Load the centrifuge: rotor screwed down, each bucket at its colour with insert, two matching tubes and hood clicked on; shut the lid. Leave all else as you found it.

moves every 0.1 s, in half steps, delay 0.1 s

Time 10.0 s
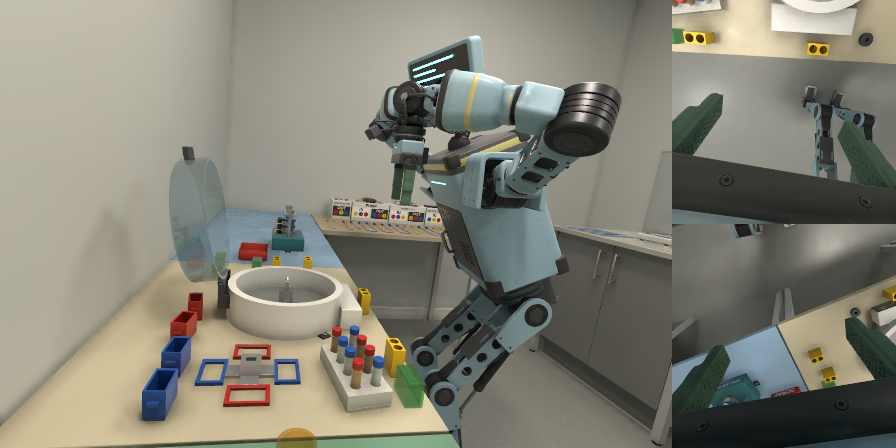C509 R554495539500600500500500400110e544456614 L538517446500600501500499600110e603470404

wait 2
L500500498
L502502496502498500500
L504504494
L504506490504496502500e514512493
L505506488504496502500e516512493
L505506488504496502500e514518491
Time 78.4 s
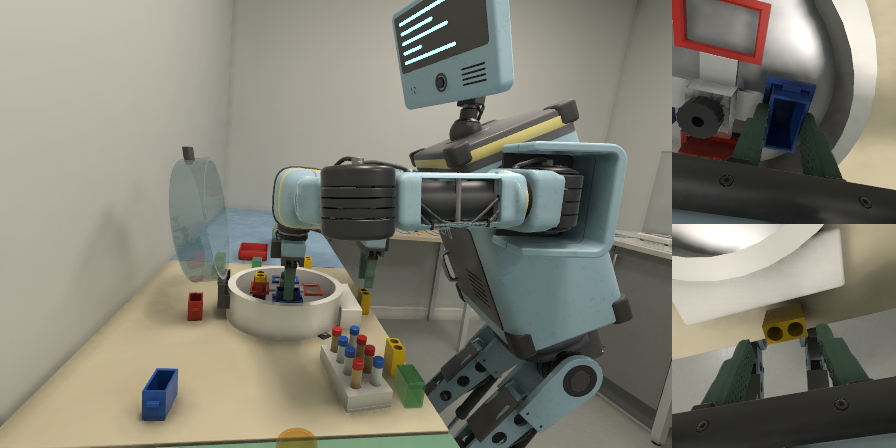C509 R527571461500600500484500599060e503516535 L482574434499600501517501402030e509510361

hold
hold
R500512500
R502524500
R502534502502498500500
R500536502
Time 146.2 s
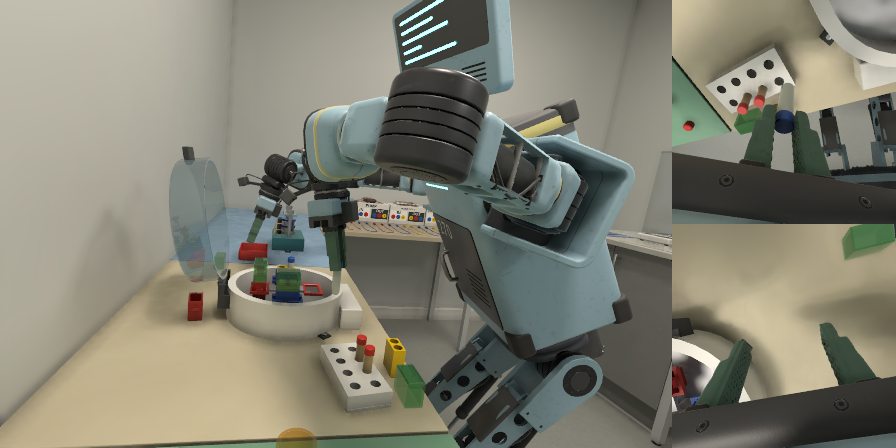C509 R444559496467594494482500598066e510507556 L505547410520598492538500593017e523488340

R457526616498500510500e534508552 L435478607500468500500e446480599
R455522600498500508500 L435476607500468500500e455486600
R448524581498500506500 L435476607502468502500e461492604
R432528541500502504500 L435478607502468502500e469494606
R420530506 L435480605500468502500e477492611
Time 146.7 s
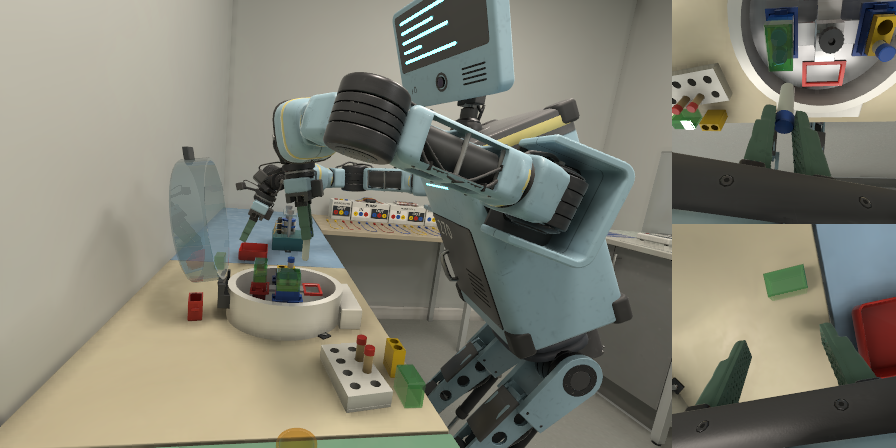C509 R430566523461592493482500598066e518510568 L488540440522598499508499600017e509484367

R437530489500500502500 L439486599500470500500e483498613
R466530492 L444500589500474500500e491510603
R486516497 L461532564500480502500e493524570
L478564535500488502500e494534538
L489562513e495532514
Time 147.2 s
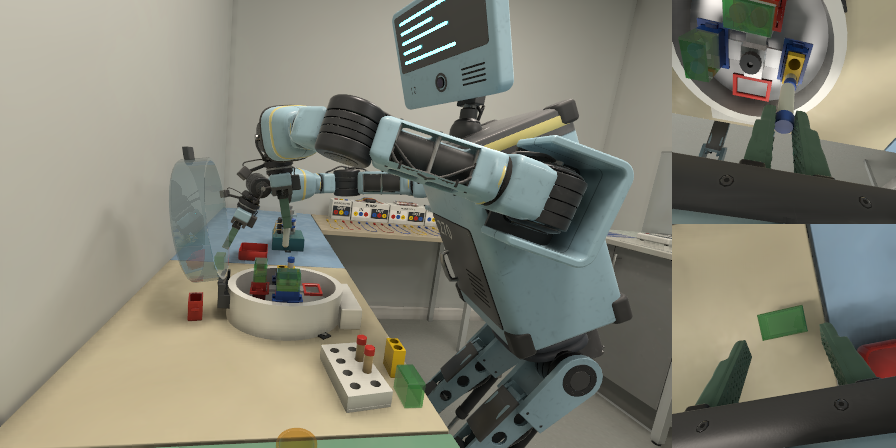C509 R419572522460591493482500598066e511514557 L474544463522598504484500599017e504488396

L494546502
L498524498
R500500500
hold
hold
L502506498504500500500
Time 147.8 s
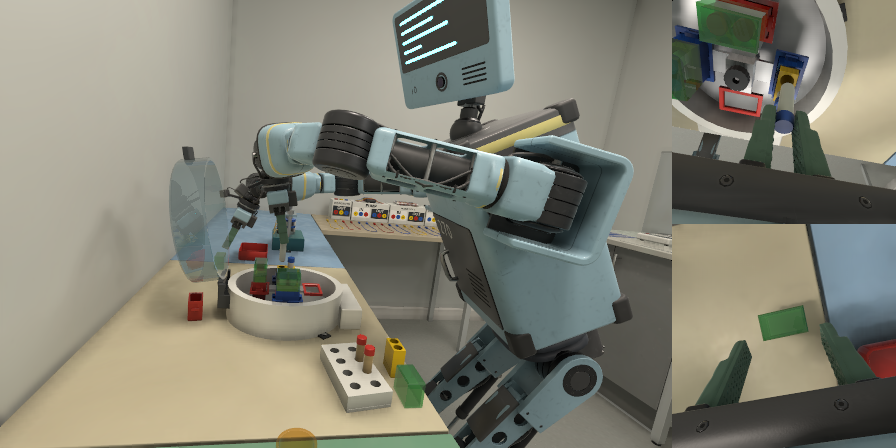C509 R419572521460591493482500598066e511514557 L474551464521598504484499599017e504491396

L502510496506500502500
L500512496
L500512498
L500520500
L500526502
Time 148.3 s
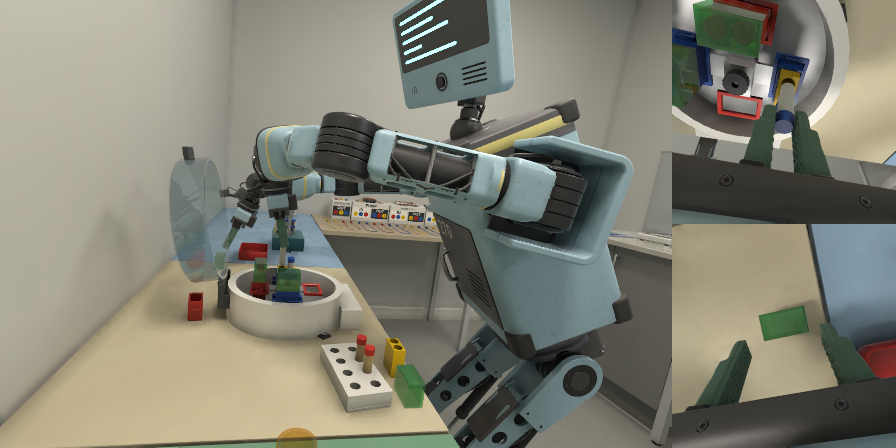C509 R419572521460591493482500598066e511514557 L474553463521598507484497599017e503493394

L500536502
L500540500
L500536500
L500526500
L500518500
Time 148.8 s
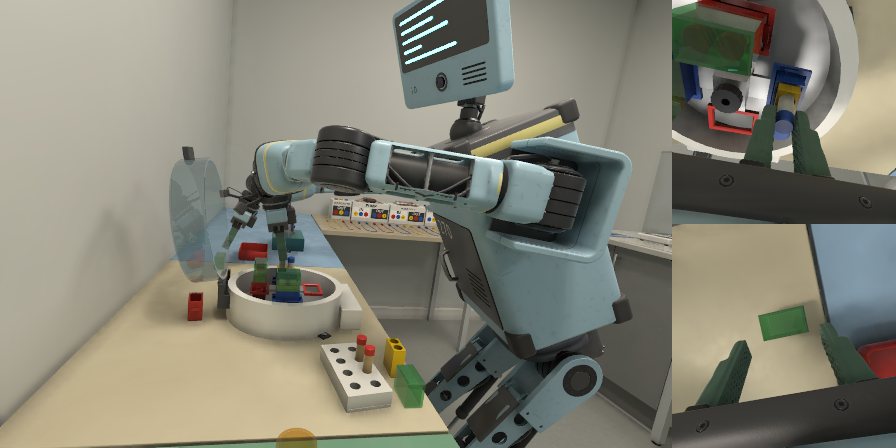C509 R419572521460591493482500598066e511514557 L474562463521598507484496599017e503499394

L500510500
hold
hold
hold
R494512498
R490522496
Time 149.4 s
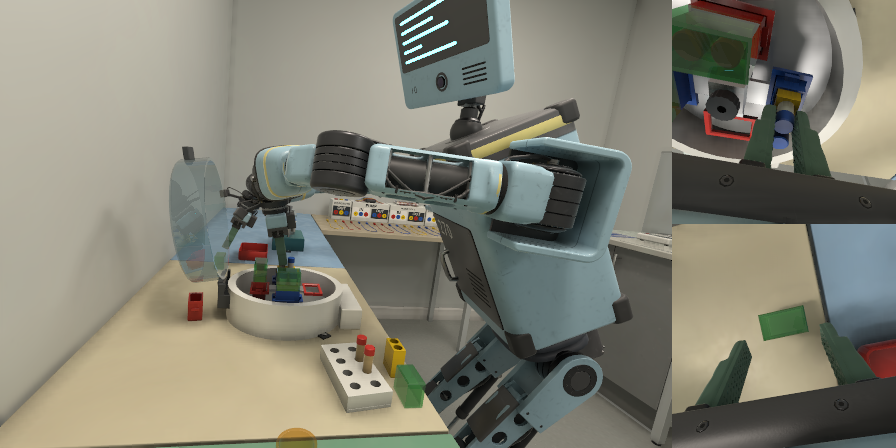C509 R419572521460591493482500598066e511514557 L474564463521598507484497599017e503499394

R484536495
R480542495
R482544497
R484534497
R490522498
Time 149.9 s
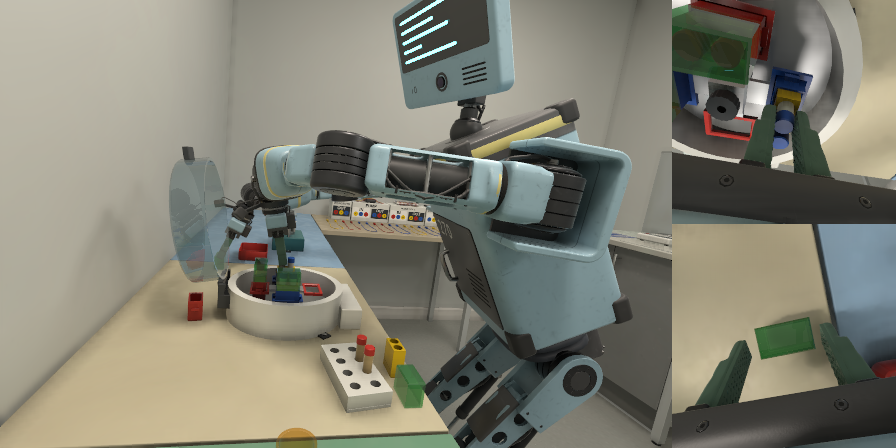C509 R414582520460591493482500598066e508519548 L474564463521598507484497599017e503499394

R496510500500502500479 L500504500500500500510
R498502500 L500504500500500500508
hold
hold
L500496500
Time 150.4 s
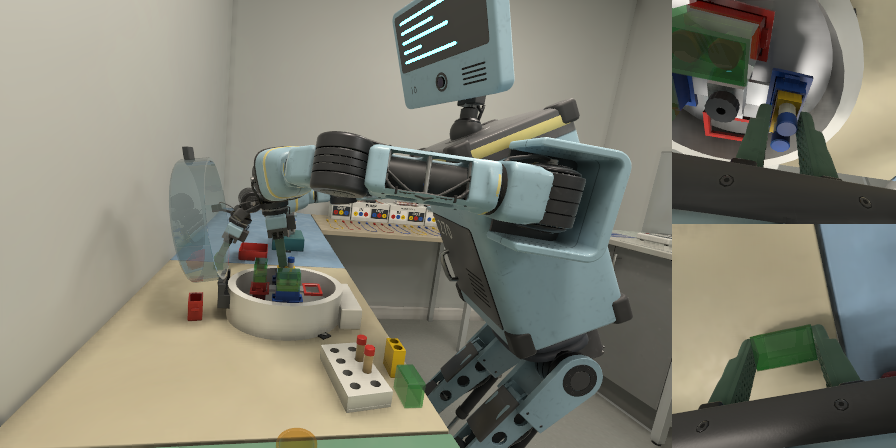C509 R413584520460591493483500599051e508520547 L474565463521598507484497599025e503500394

R500498500500500500493 L500482500
R500496500500500500504 L500466500e502476498
R502484500500498500500 L500444500e504464498
R506472498500496500500 L504434496500500500534e504462494
R519464483500484500500 L517452481500500498500
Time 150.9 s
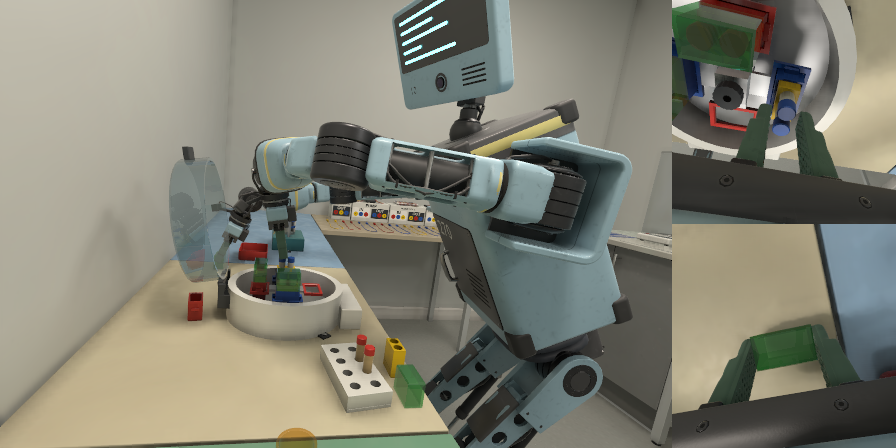C509 R414583520460592493482500598051e508520547 L474558463521598507484497599025e503495394

R538468466500470500500 L534486462500500496500
R558458451500452500500 L553510439500500494500
R575448438500440498500 L570520421500500492500
R587444432500434498500 L582526410502500492500e519502393
R591444430500430498500 L584528408502502492500
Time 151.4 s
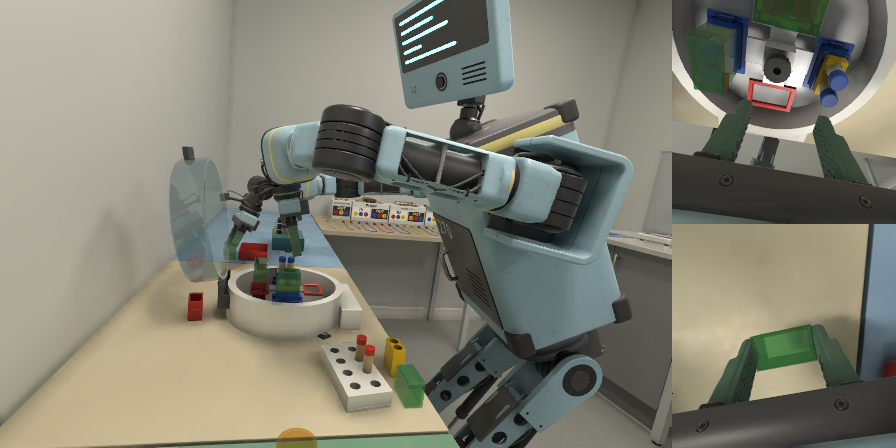C509 R428570508466591479446499584051e514514561 L487554448525597507484497599059e506492372

R591442430500430496500 L584528408500502490500
R591442430502430496500 L584528408500500490500
R593444432502428498500 L584528406500500490500e548512402
R593442432500428498500 L586528406500502490500e554508407
R593444432500430498500 L584526408500502490500
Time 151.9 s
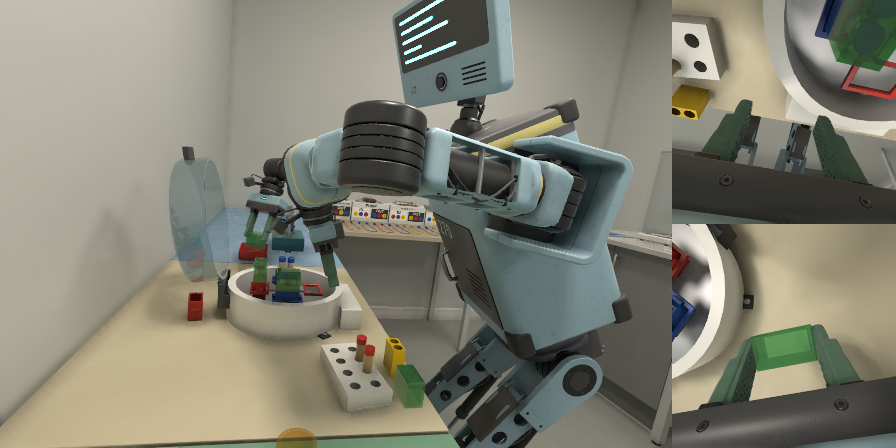C509 R450556492484592465408499540051e515510564 L507561426531595507484498599059e514495350

R589444432500432498500 L582526408500502490500
R577458434500442498500 L580528412500502490500
R561474431500456498500e478484465 L572524421500500492500
R540500422500476498500 L553516441500500494500
R524520419 L532510464
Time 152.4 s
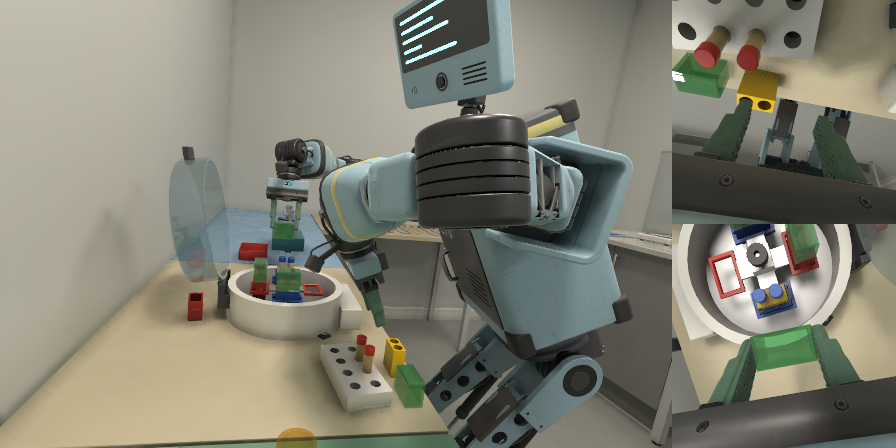C509 R472544475505593462401500486051e512505559 L529568402539592507485498599059e533500327

R511530441500498500500 L513506483
R505528470 L504502496498500498500
R502516490
hold
R500500498
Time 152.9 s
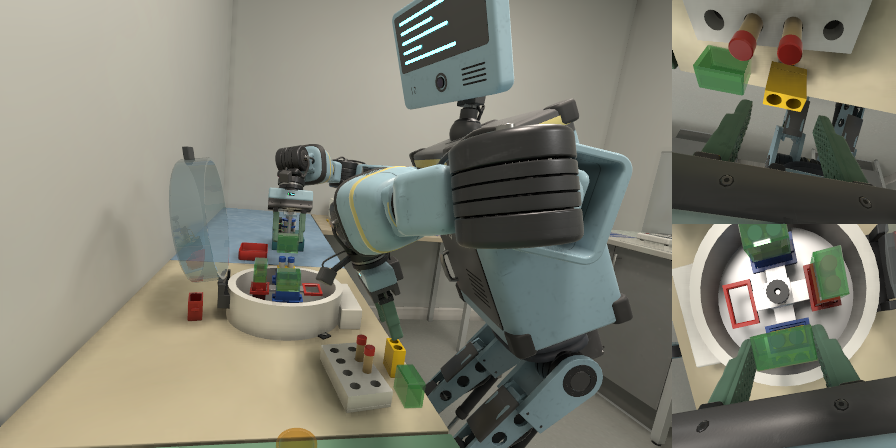C509 R476550462507593463402500482051e508508550 L533569398540591507485499599059e538501324

hold
R500502500
R502508502498500500500
R504518502496500500500
R502526500
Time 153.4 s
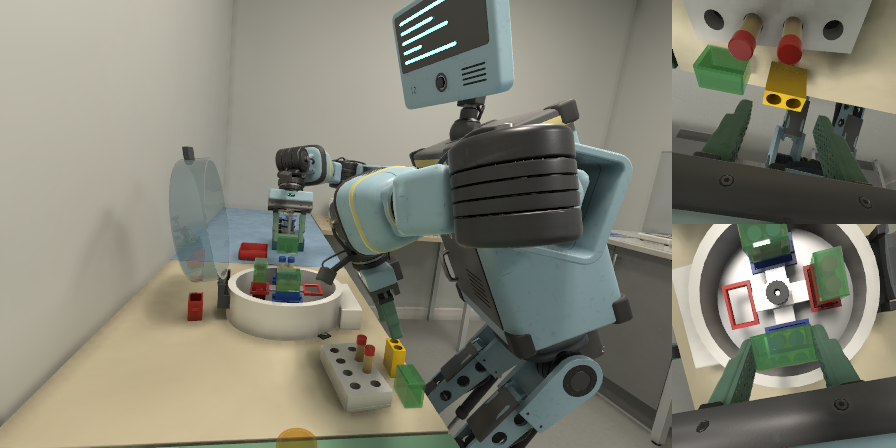C509 R476551462507592462402500482051e508508550 L533569397540591507485499599059e538501324

R500532500
R500532500
R500528502
R500520502
R498512500
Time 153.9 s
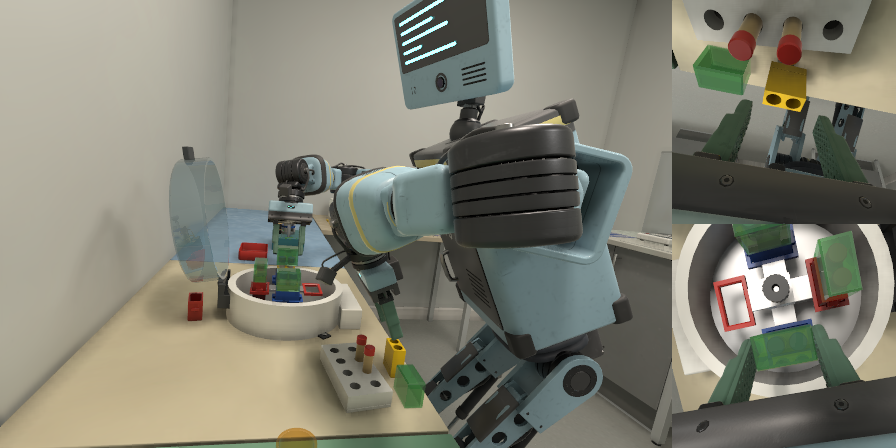C509 R476559462507592461402500482051e508513551 L533569397540591507485499599059e538501324

R500510500
R500510500
hold
R500502500
hold
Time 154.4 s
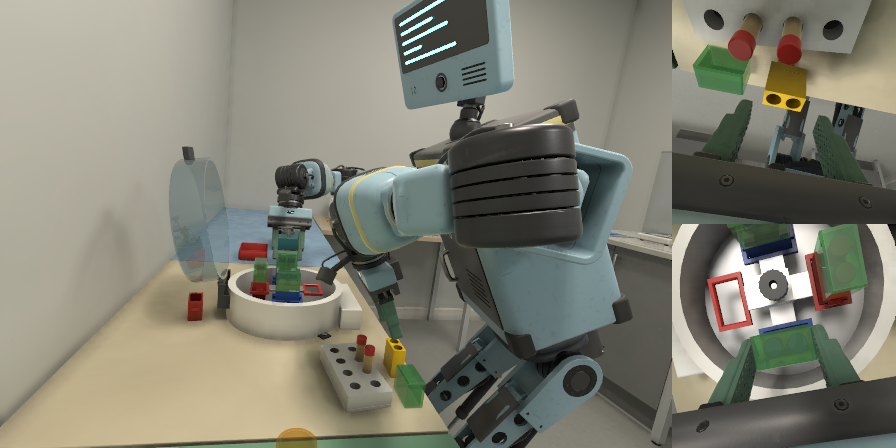C509 R476561462507592461402500482051e509514551 L533569397540591507485499599059e538501324

hold
hold
R500510500
R500520500502500500500
R500522498
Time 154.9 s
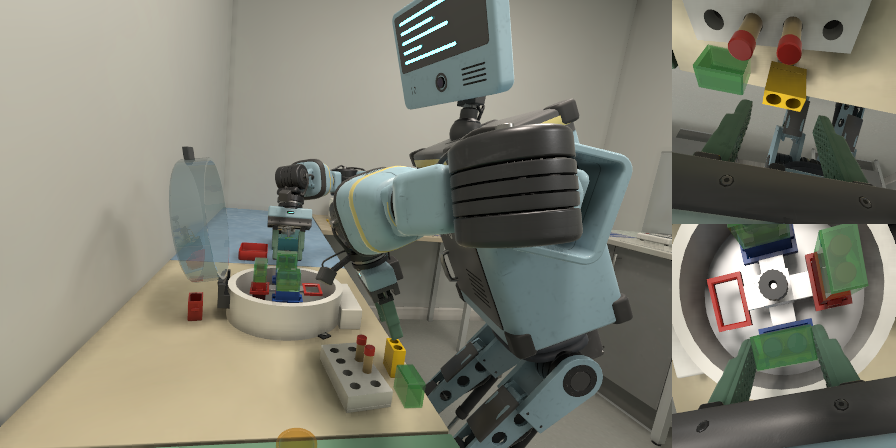C509 R476562462507592461402500482051e509514551 L533569397540591507485499599059e538501324

R500524498
R500528498502500500500
R502530496
hold
R500528498
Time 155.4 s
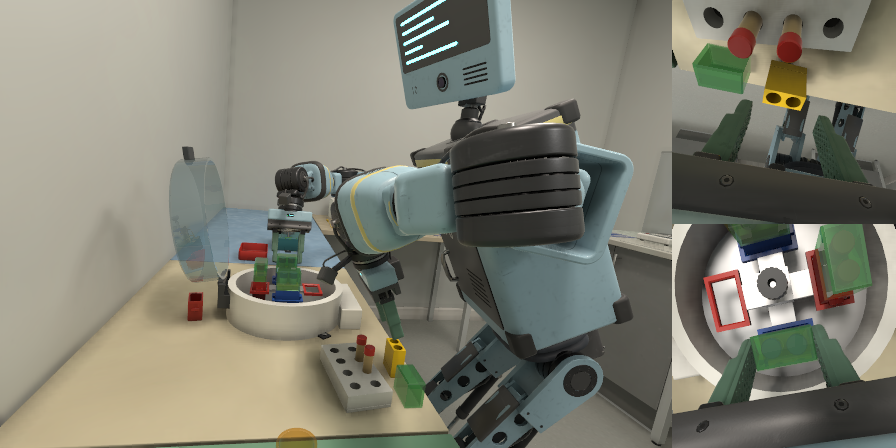C509 R476563462506592461402499482051e509515551 L534569398540591507485499599059e538501324

R500516498
R500504500500500498500
R500494500
R500486502
R500486500
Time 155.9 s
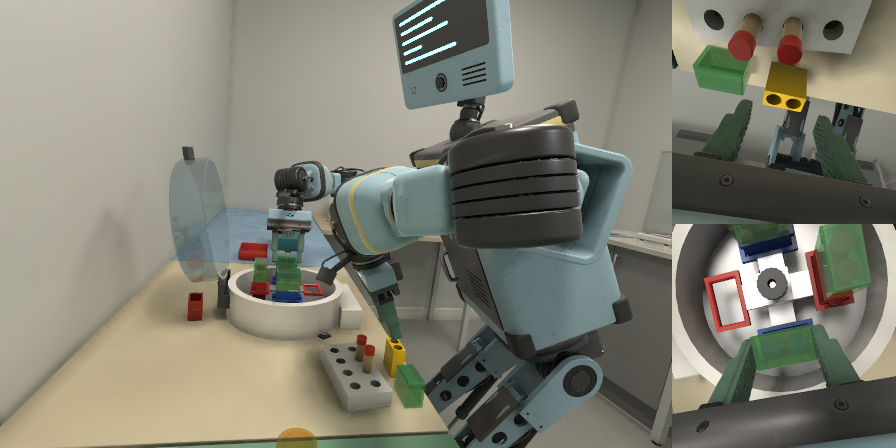C509 R476563462507592461402500482051e508515551 L533569397540591507485499599059e538501324

R500492500
hold
hold
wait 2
R500504500
R500508500
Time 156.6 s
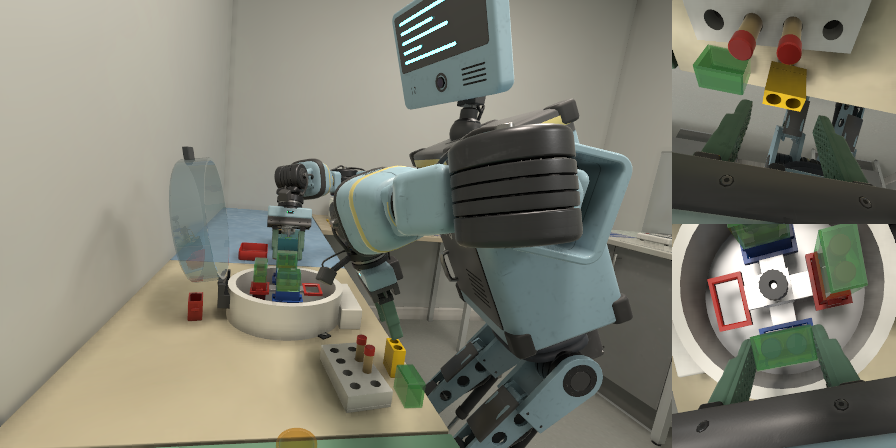C509 R476562462507592461402500482051e508514551 L533569397540591507485499599059e538501324

R500508500
R500506500500500500512
hold
hold
hold
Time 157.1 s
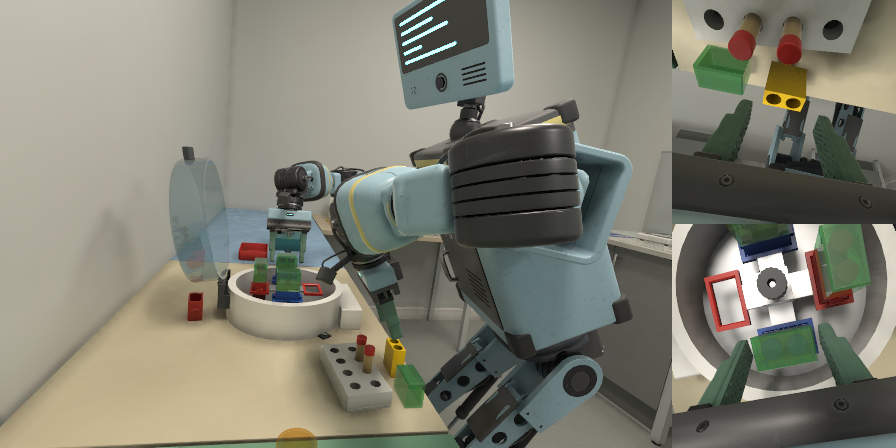C509 R476563462507592461402500482063e509515551 L533569397540591507485499599059e538501324

R500498500
R500484500
R500464500
R498432498504494502500e492456490
R494408496512486503505e485436473
